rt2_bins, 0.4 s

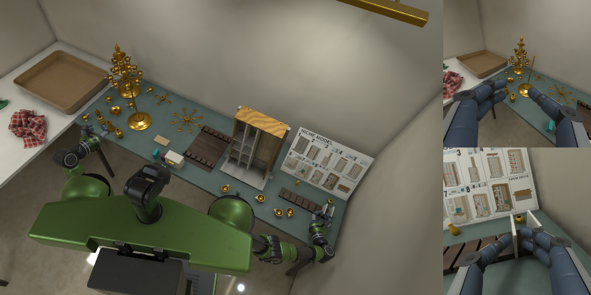R 414 -751 846, 87 -42 -27, -46 -89 -8, 13, tips 0 -16 145, 12 14 147, -12 14 147. L 501 435 1222, 91 25 -34, 26 -97 -1, 34, tips 0 26 145, 12 -25 147, -12 -25 146. Base. Camera -217 -183 2276, 56 2 -83, 14 -99 6

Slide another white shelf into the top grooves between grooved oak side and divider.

0 127 129 128 128 128 128 228 128 128 128 128 129 128 128 128 128 128 128 128 128 128 128 187 128 128 128 128 128 128 128 128 128 128 128 128
